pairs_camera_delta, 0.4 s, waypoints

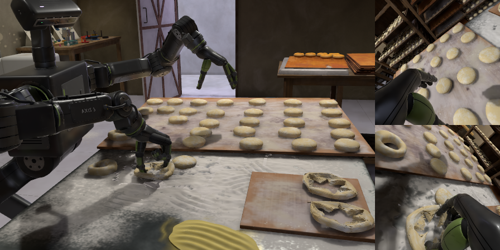R -89 114 1027, 5 95 31, 79 -22 57, 36, tips 15 12 124, 15 82 125, 6 43 73, -10 40 65, -21 39 59. L 99 -135 1299, 4 95 31, -99 0 11, 96, tips 15 12 123, 21 -106 124, 4 -106 125, -13 -107 122, -28 -104 102. Base. Camera 439, -4 -95 -31

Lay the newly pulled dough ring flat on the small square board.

R: position x=-1 y=-9 z=-3 rotation rx=+0.0 ry=+0.0 rz=-0.1 grip=-29 thumb thumb_x=+0 thumb_y=+16 thumb_z=-1 index index_x=+0 index_y=-16 index_z=-1 middle middle_x=+0 middle_y=+0 middle_z=-2 ring ring_x=+0 ring_y=+0 ring_z=-2 little little_x=+1 little_y=+0 little_z=-2 | L: position x=+0 y=+0 z=+1 | base forward=+0 left=+0 turn_left=+0.0
